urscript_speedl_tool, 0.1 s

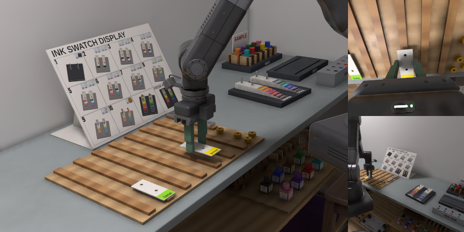R 34 513 1084, 0 100 0, 63 0 77, 39. Base. Camera 566, -2 37 93, 100 4 0

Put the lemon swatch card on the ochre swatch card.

speedl(in_tool([0.042, 0.124, -0.117, 0.00, 0.00, 0.04]), a=5)
rq_move(255)
set_base([0.000, 0.000, 0.00])
